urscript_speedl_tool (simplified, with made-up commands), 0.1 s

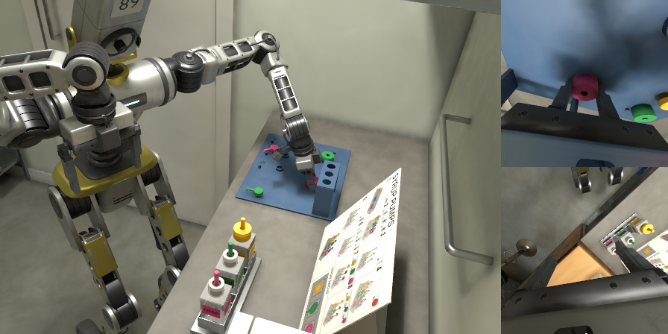R -237 516 650, 0 100 0, 75 0 67, 110. L 242 894 1119, 34 94 -5, 14 0 99, 43. Base. Camera 920, 3 60 80, 100 -5 0

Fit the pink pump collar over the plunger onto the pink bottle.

right: speedl(in_tool([0.000, 0.000, 0.000, 0.00, 0.00, 0.00]), a=5)
right: rq_move(0)
left: speedl(in_tool([-0.006, 0.001, -0.124, 0.00, 0.00, 0.00]), a=5)
left: rq_move(170)
set_base([0.000, 0.000, 0.00])
